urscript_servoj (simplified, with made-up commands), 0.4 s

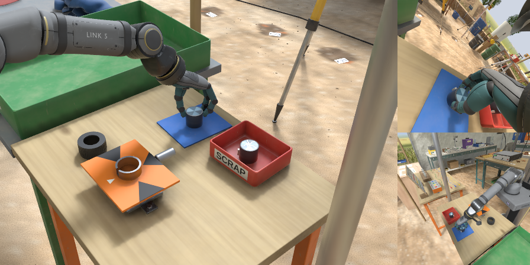R joints -36 61 -22 54 -4 36 40, 654 234 37, 0 0 -100, 99 -12 0, 31, tips 13 16 104, 18 59 105, 3 61 105. Torso joints 512. Base. Camera 332 -520 616, 32 72 -61, 92 -40 1
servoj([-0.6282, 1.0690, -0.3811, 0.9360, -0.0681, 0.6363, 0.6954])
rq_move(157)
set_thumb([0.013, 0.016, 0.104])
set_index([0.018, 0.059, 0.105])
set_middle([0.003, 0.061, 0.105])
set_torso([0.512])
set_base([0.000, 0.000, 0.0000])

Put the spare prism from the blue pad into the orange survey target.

servoj([-0.6068, 0.9290, -0.3370, 1.0187, -0.0703, 0.6441, 0.5671])
rq_move(205)
set_thumb([0.013, 0.031, 0.101])
set_index([0.017, 0.050, 0.103])
set_middle([0.003, 0.055, 0.103])
